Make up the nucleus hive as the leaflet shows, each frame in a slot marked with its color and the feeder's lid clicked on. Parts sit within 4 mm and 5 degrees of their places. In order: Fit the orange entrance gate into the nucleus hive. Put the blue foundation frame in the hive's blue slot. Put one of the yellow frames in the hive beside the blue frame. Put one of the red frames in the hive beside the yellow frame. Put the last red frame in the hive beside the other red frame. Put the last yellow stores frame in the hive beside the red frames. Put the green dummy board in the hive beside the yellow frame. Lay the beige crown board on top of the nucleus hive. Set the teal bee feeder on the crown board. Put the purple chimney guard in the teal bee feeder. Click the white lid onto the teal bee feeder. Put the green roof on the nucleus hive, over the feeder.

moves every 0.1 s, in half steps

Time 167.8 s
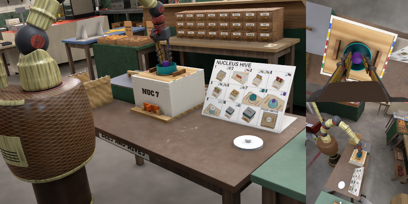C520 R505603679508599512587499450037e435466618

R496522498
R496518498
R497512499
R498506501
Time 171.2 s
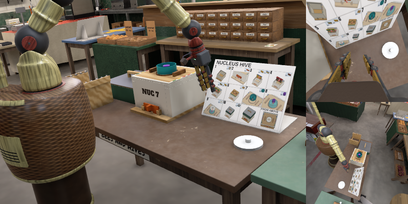C520 R551622596523597508542498409045e460477580

R544548418501518495500
R543548416501518495500
R543548416501520495500
R544550418501520497500
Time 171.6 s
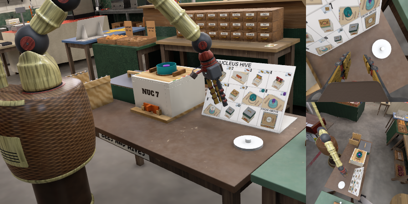C520 R561633578526596506528498404045e468488572

R546548417501518497500
R546548417501518495500
R544546418501518495500
R538544426501518495500
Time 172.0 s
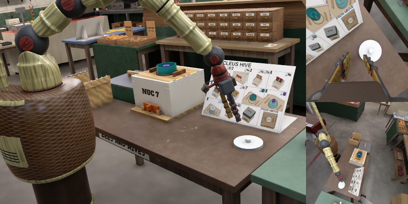C520 R571645560528596504515499401044e474502562

R533538434500516496500
R528528449500512496500
R521520462501510497500
R513514471501508497500
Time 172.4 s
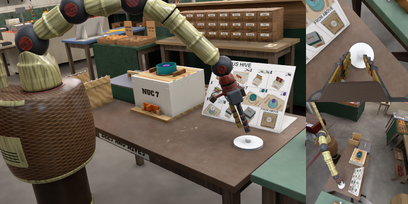C520 R577652550530595502506500400045e478512556

R509510476499506498500
R507504484
R502502492
hold
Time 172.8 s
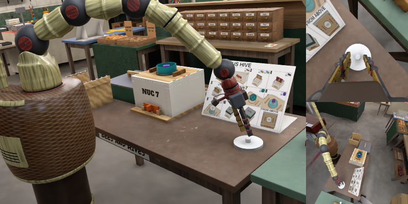C520 R578654547531595501505500400045e479516555

R499494498
hold
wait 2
R497506499
R496518498502500499500
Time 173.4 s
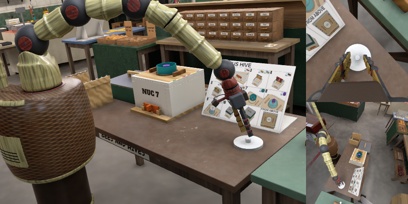C520 R578655547531595501505500400044e479516555

R495526496
R496524498
R497518499
R497510499499500498465
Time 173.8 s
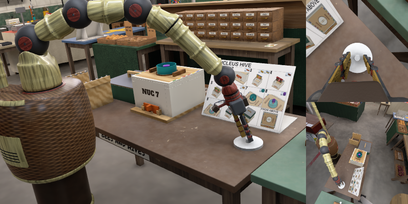C520 R578660547531595502505500400045e480521554

R497508499
R496504500
R497500499
R497496499
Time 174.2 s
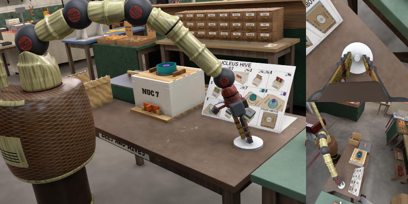C520 R578662547531595501505500400039e480522554

hold
hold
hold
hold
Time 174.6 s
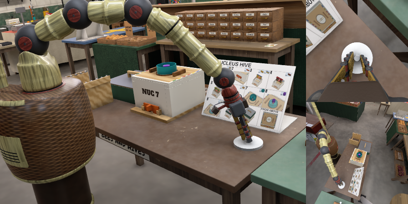C520 R578662547531595501505500400022e480522554

hold
R497476502
R494456506
R486436520
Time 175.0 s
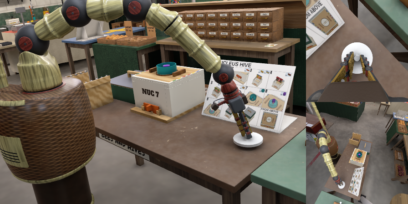C520 R578656547532595501505500400022e479518554

R472430540
R463424559
R457424569
R455426573
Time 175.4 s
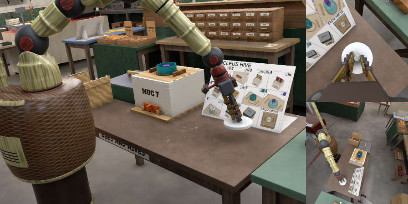C520 R570641560532595501505499400022e474501561

R457426572
R458426574
R456428575
R455426573501502502500
